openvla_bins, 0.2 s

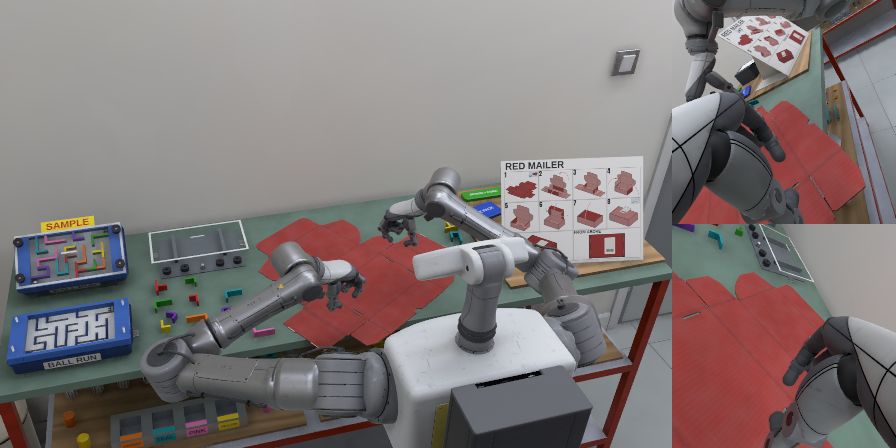R 170 52 1955, -1 82 57, -90 -25 35, 17, tips 16 26 123, 18 72 123, 7 47 79, -11 44 71. L 30 190 1754, 18 74 65, -78 51 -37, 18, tips 15 -25 122, 18 -72 123, 7 -47 80, -10 -43 71. Base. Camera 1274, 1 -82 -57

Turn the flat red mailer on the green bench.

106 147 148 128 121 123 41 129 127 129 128 130 129 128 128 128 128 128 128 135 150 130 133 153 141 42 128 129 128 127 125 129 128 128 129 128 128 128 128 128 128
